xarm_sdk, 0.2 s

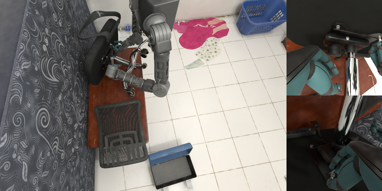R 260 -92 690, 61 -76 -21, 53 59 -61, 21, tips 15 29 124, 24 67 126, 6 65 125, -10 40 66. L 288 93 667, -69 -38 -62, -73 42 55, 22, tips 15 -29 124, 21 -66 126, 4 -66 125, -12 -66 122. Base. Camera 322 795 1839, -12 -32 -94, -95 32 1
right.set_servo_cartesian([260.4, -91.9, 690.4, -109.2, 49.7, -156.1])
right.set_gripper_position(188)
right.move_thumb(14.8, 29.4, 124.2)
right.move_index(23.9, 66.7, 125.9)
right.move_middle(5.7, 64.5, 124.8)
right.move_ring(-9.9, 40.1, 65.6)
left.set_servo_cartesian([287.7, 93.2, 666.7, 138.7, -34.2, -93.7])
left.set_gripper_position(198)
left.move_thumb(15.2, -28.5, 124.3)
left.move_index(21.0, -65.6, 125.7)
left.move_middle(4.1, -66.0, 125.2)
left.move_ring(-12.4, -66.2, 121.7)
base.move(0.0, 0.0, 0.0)

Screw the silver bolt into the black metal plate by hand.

right.set_servo_cartesian([248.0, -89.5, 694.2, -121.4, 48.6, -170.4])
right.set_gripper_position(181)
right.move_thumb(14.6, 29.5, 124.1)
right.move_index(23.7, 65.5, 125.8)
right.move_middle(5.7, 64.9, 124.5)
right.move_ring(-9.9, 40.1, 65.7)
left.set_servo_cartesian([288.0, 93.2, 666.7, 138.7, -34.2, -93.7])
left.move_thumb(15.2, -28.2, 124.4)
left.move_index(20.9, -65.6, 125.8)
left.move_middle(4.1, -65.7, 124.4)
left.move_ring(-12.5, -65.6, 121.7)
base.move(0.0, -0.1, 0.0)
